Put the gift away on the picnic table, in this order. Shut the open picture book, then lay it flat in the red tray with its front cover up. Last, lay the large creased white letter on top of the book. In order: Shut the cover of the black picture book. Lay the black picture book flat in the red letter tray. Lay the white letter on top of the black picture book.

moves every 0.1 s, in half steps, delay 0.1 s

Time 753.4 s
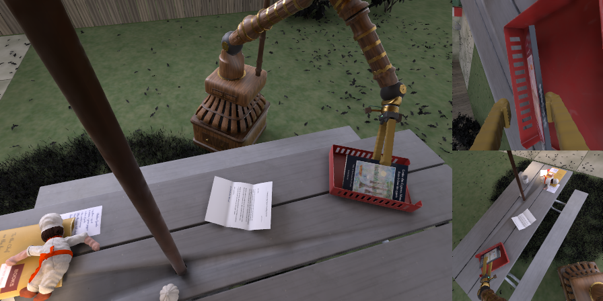C550 R667708408479560422515580558060

R503550516527500494500
R503550516527500494500
R502544514527500492500
R503536510525500492500
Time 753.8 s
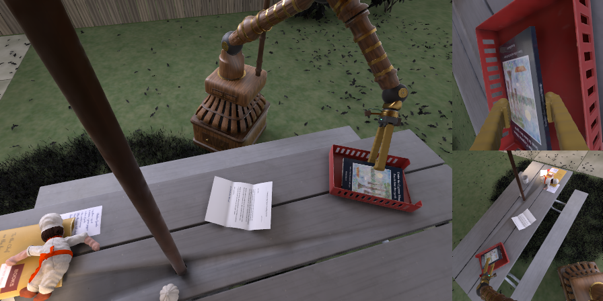C550 R668719411482575436519567572060

R504524511527500492500
R502514514531500491500
R502508514532500490500
R505510515531500491500
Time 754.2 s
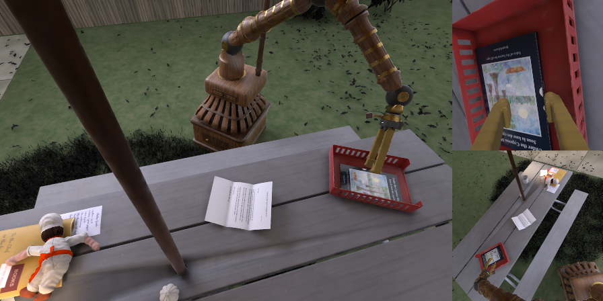C550 R669723414487587453523549584060

R503506510519500494500
hold
hold
hold
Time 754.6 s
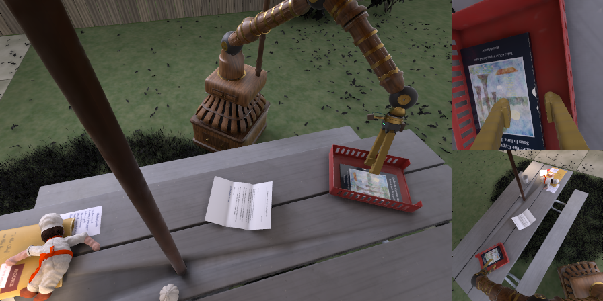C550 R669724415489591461524541588060

hold
R500452500497500497500
R500410500493498496466
R491402499488490495500
R480426496484482496500
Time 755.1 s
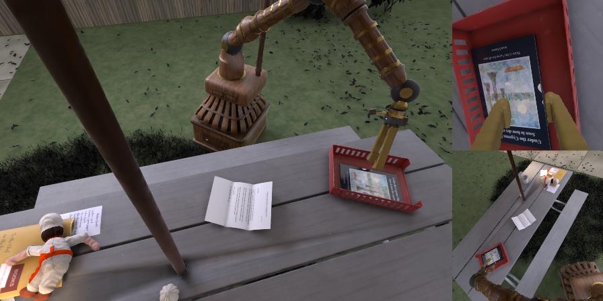C550 R669714415491590458524543587060

R468440491482476497500
R459456490480472498500
R442466489480470498500
R424474486483470499500
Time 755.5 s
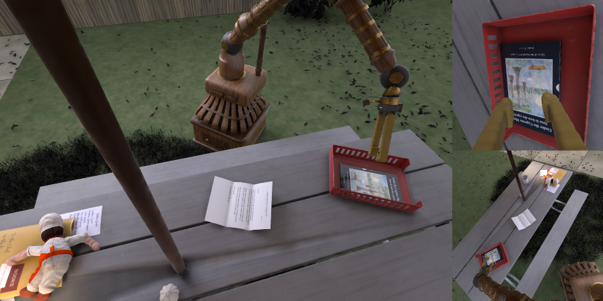C550 R661700413503583444508556583042

R411486483485474498500
R400498483489478499500
R396504482491480499500
R396504482493482498500
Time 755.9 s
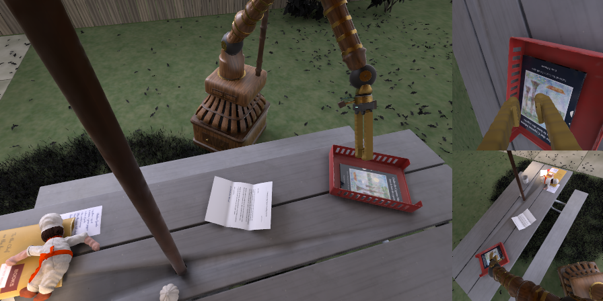C550 R641697409516576437493564576026

R396504482493482498500
R395504480493482498500
R396506482494484495500
R398504481494484495500
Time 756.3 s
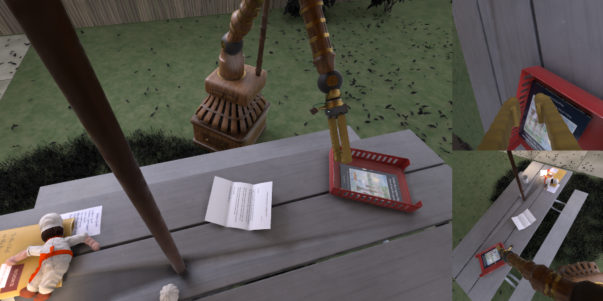C550 R618699405527572436484568571026

R398504481494484495500
R397506484494484495500
R398504481494484495500
R398506481496484493500
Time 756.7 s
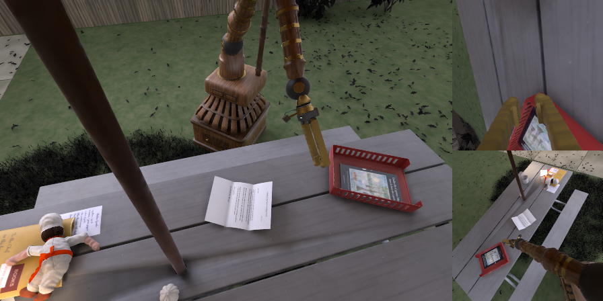C550 R595699401538568437478572565026

R398504481496484493500
R396504482494482494500
R396504482494482494500
R398504481495484491500
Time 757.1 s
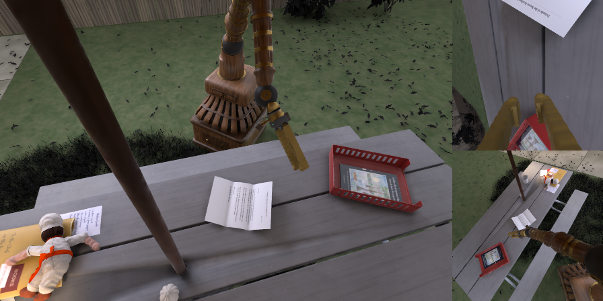C550 R572701397550563441474576559026

R398504481495484491500
R398504481493482492500
R398506481493480492500
R398506481493480492500
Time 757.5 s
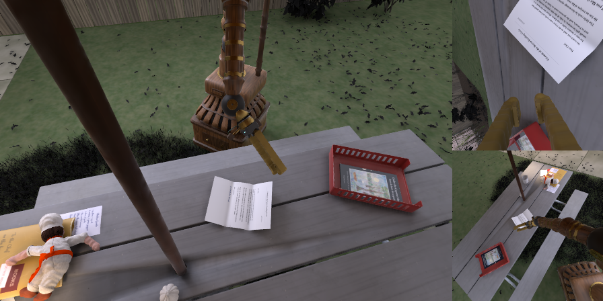C550 R549702393561557446471580552026

R396504482493480492500
R396504482492480494500
R398504481492478494500
R398504481491478492500
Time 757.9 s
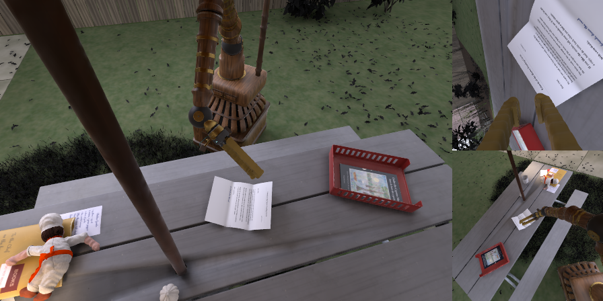C550 R526703389572551453468584543026

R399506483492478494500
R399504483490476495500
R398504481489474497500
R396506482489474499500
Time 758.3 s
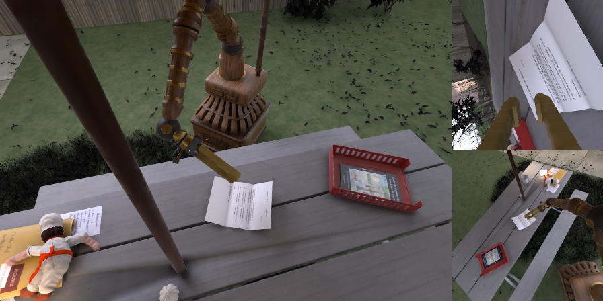C550 R503704386582546465464588531026

R398506481489474499500
R398506481488472502500
R399506483489472504500
R405504485489474504500
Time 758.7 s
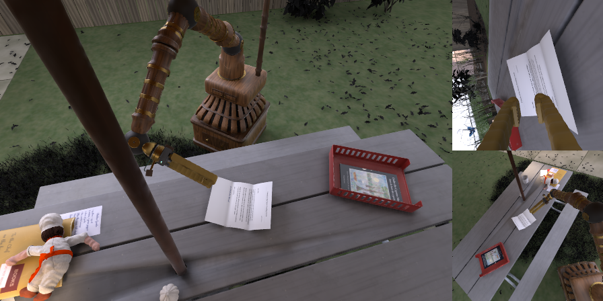C550 R480705382587545479457589515026

R441504491492484502500
hold
R501498498
R502498499499502498500
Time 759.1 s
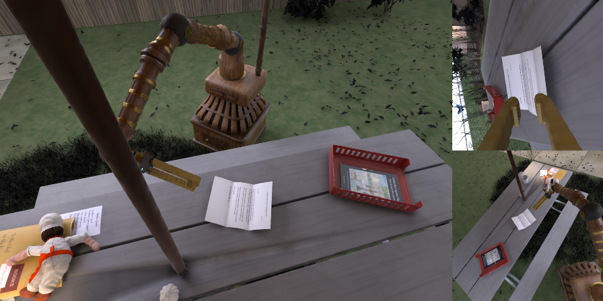C550 R469706380588546487454589507026

hold
R502506499499500498500
R509538495498500488500
R517570493497500476500
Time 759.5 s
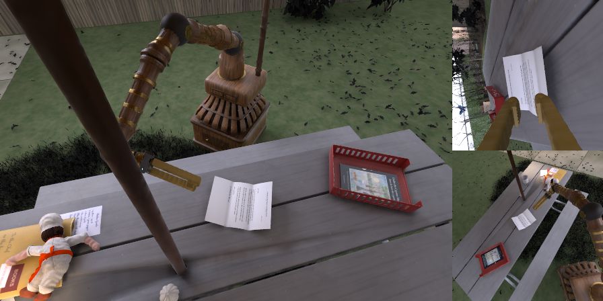C550 R470707380589544486456590507026

R525572492496500472500
R531556492496502474500
R537536493497502484500
R540520494498500494500
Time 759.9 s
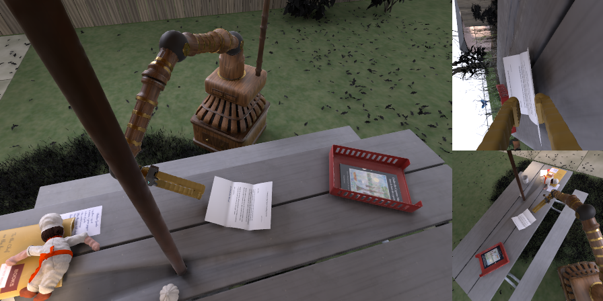C550 R476721379595527485473596505026

R542506493
R542502493
R542498493
R538498495
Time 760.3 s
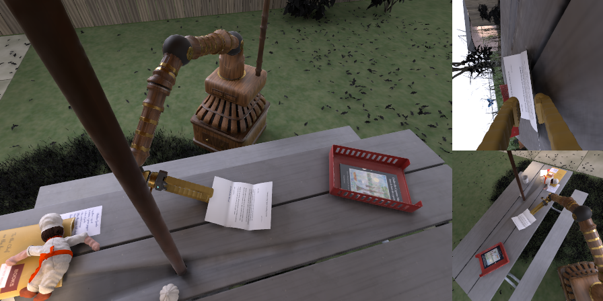C550 R485723377595526485475597504026

R524500497
hold
hold
R500498500500500500474
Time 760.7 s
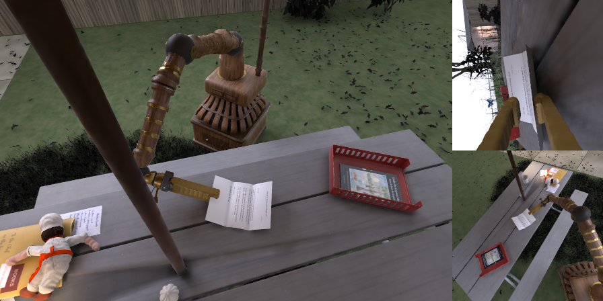C550 R489723376595526485474597504026

hold
hold
hold
hold
hold
